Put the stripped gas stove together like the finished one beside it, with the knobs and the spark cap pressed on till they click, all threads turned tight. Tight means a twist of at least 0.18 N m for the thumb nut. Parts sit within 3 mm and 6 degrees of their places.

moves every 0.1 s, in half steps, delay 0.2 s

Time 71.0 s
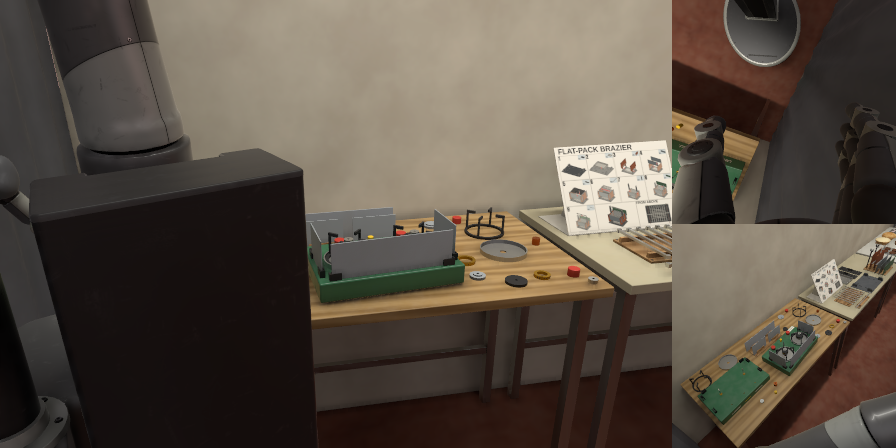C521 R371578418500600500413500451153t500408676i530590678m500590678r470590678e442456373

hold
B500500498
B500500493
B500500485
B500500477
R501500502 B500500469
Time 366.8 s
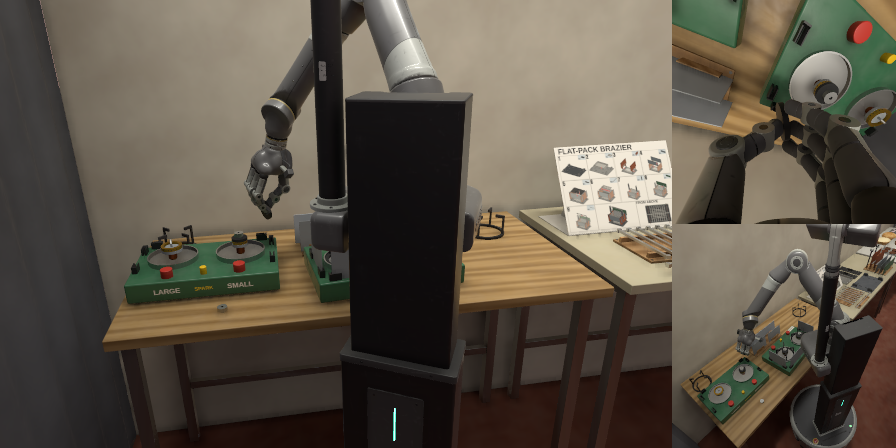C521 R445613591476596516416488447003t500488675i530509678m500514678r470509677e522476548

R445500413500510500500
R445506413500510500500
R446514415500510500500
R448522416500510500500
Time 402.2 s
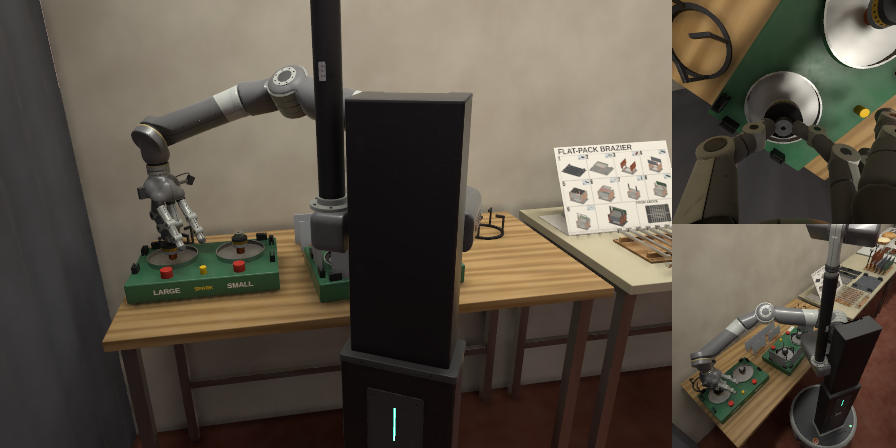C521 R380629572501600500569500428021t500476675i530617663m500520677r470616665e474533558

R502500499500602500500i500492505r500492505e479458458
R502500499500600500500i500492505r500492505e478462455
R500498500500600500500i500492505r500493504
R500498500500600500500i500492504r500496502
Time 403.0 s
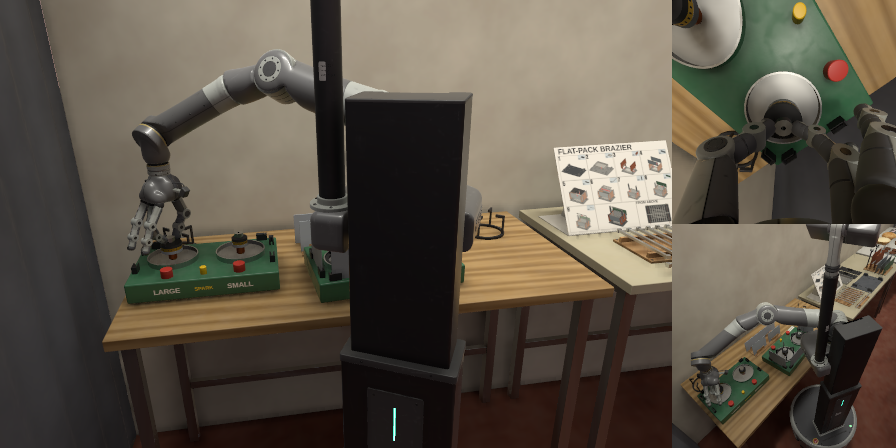C521 R380629573500600500428500431020t500476675i530598675m500520677r470599675e468523547

R500498500499600498500
R500500500500600500500
R502500499502600499500
R502500499500602500500
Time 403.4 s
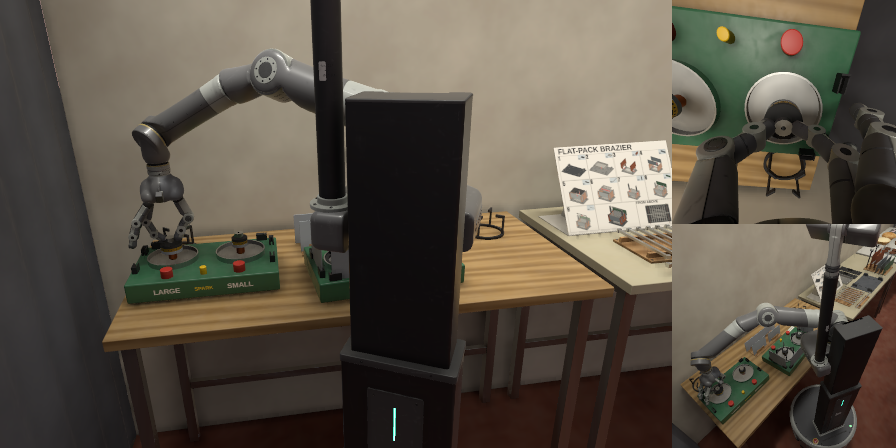C521 R380629573500600499400500490020t500476675i530594676m500520677r470598675e467523544

R500500500500604500500
R500500500500604500500
R500500500500604500500
R500500500500602500500
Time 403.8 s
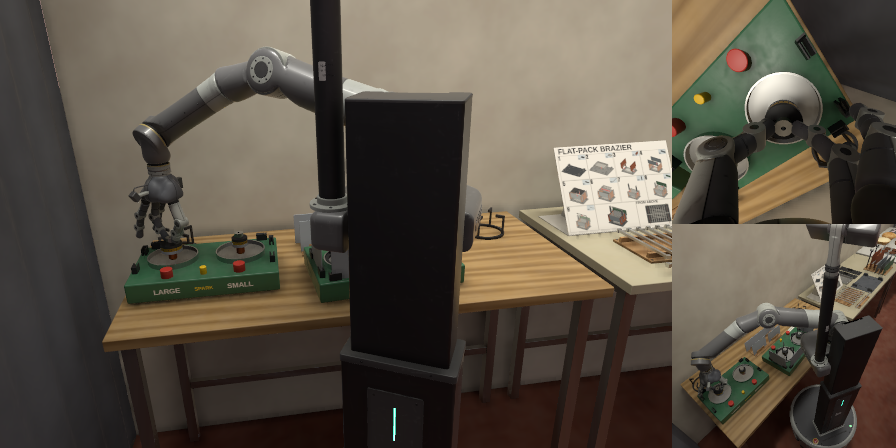C521 R380629573500600500423500563020t500476675i530594676m500520677r470598675e465521541

R500500500500602500500
R500500500500604500500
R502500499500604500500
R501500497500604500500
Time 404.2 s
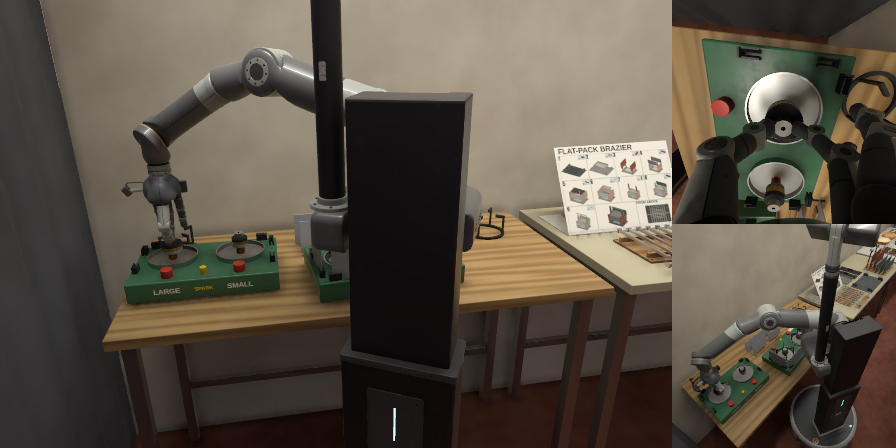C521 R380629573500600500491500600020t500477675i530594676m500519677r470598675e463520537

R499500498500604500500
R500500500500602500500
R500500500499602498500
R499500498499604498500
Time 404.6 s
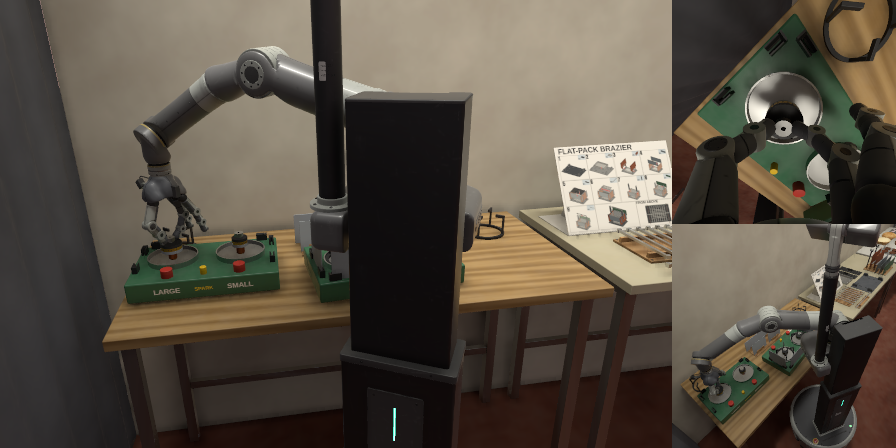C521 R380629573499600500565500576020t500477675i530594676m500520677r470598675e461519532

R499500498502604499500
R501500497502606499500
R500500500500584500500
R500500500500540500500
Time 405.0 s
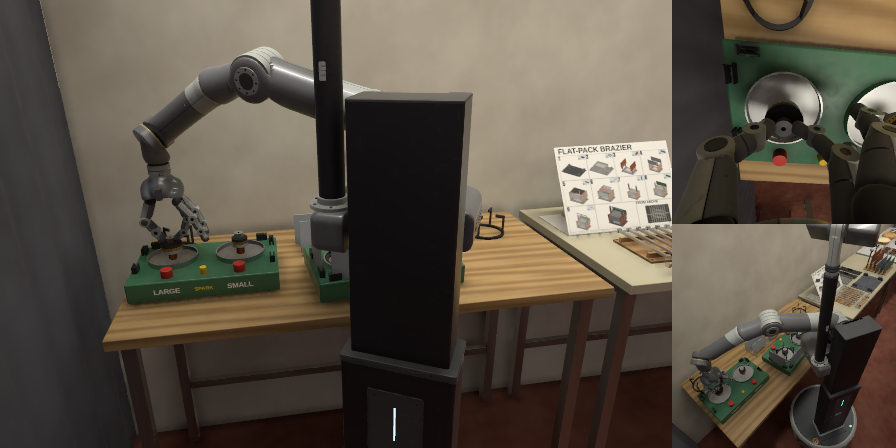C521 R380629573500600500600500497020t500477675i530594676m500520677r470598675e458521526

hold
hold
Rt500508498m500488496r500499500
R500500500500498500500t500503499m500496499
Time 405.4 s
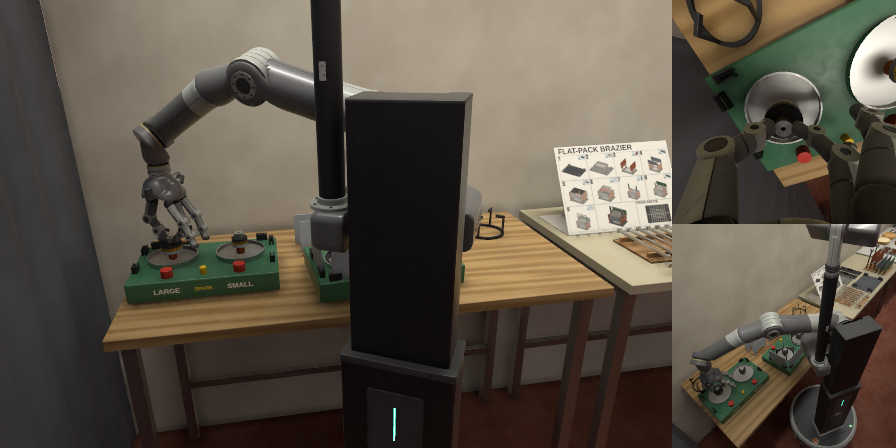C521 R380629573500600500595500469020t500477675i530594676m500520677r470598675e457521525

Rt500499500m500501500r500501500
R500500500500490500500t500498500m500502500r500501500
R502500499500452500500t500496500m500503500
R502500499500412500500t500496500m500504500
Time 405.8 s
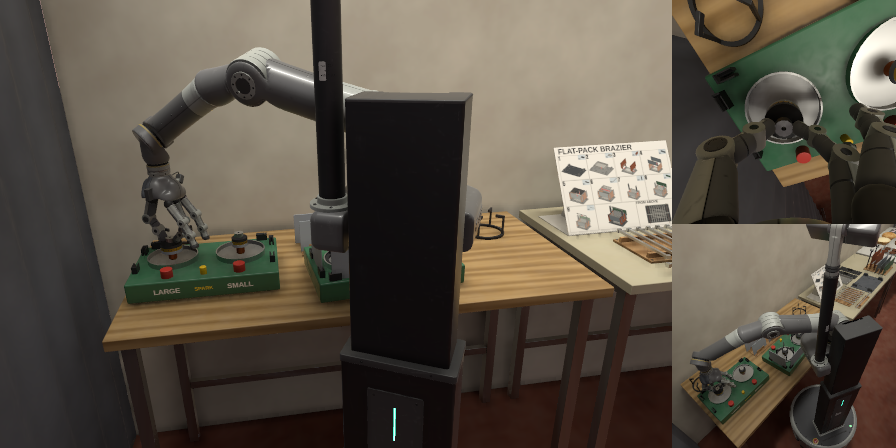C521 R380629573500600500596500471022t500476675i530594676m500521678r470598675e457521525

R501498502500394500500t500496500i500504498m500504500r500503498
R501498502498392501500
R500498500498394501500i500513494m500502500r500513493
R500500500501396502500i500515492m500502500r500516490
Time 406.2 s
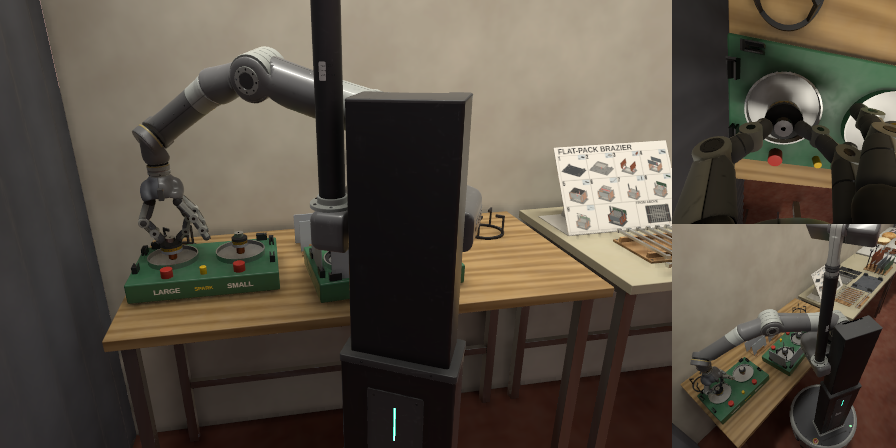C521 R380629573500600500589500545031t500471675i530596675m500526678r470600674e460520529

R500500500501396502500t500499500i500520488r500514490
R500498500500398500500i500515490r500507494
R500500500499398498500i500512492r500507495
R502500499500398500500i500508494
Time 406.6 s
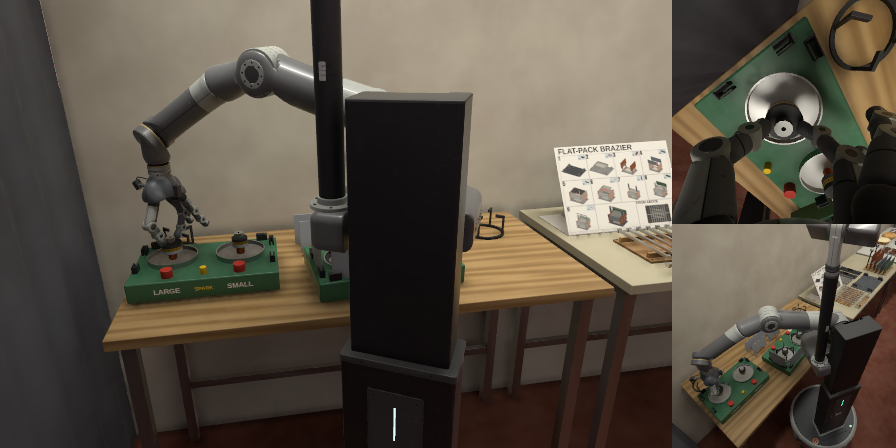C521 R380629573499600501539500592034t500470675i530614665m500527678r470612667e461519533

R500500500498398501500
R500498500500396500500r500505496
R502500499500396500500i500501499r500505496
R500498500500398500500i500501499r500505496
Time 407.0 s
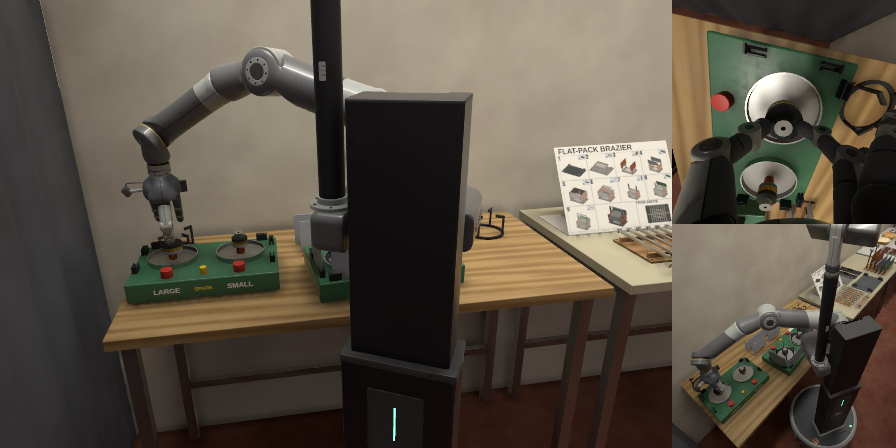C521 R380629573500600500462500593034t500470675i530624658m500528678r470617664e463520537

R500500500500398500500r500505496
R500500500500398500500r500505496e511510526
R501500497500398500500i500502498
R502500499500400500500
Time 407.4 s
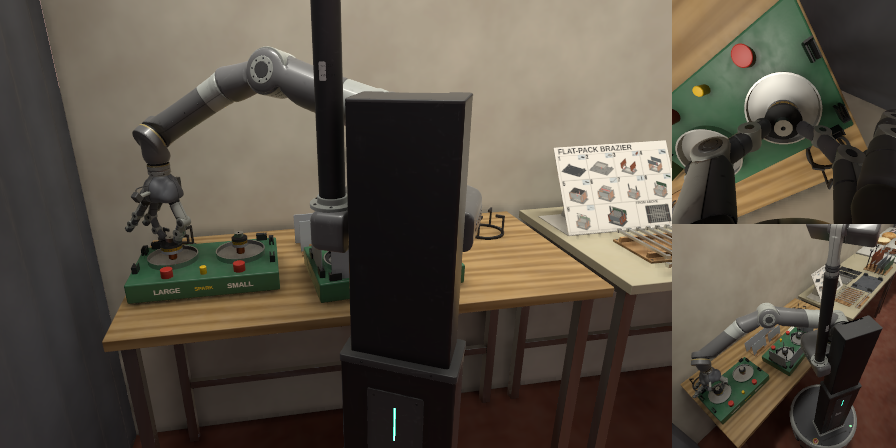C521 R380629573500600500404500528034t500470675i530623658m500528678r470623659e466521543

R502500499500402500500r500502498
R499500498500402500500
R500500500500402500500
R500498500500404500500
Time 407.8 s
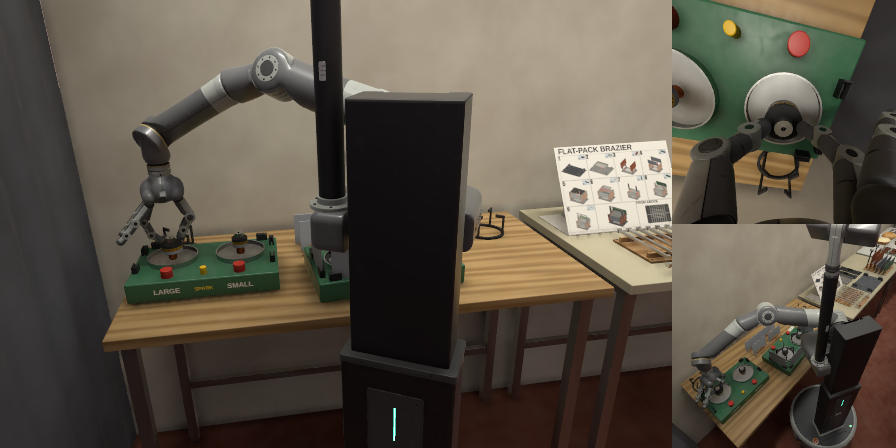C521 R380629572500600500407500463034t500470675i530623659m500528678r470623659e468522546

R500498500500402500500
R502500499500402500500
R502500499500402500500
R502500499500402500500
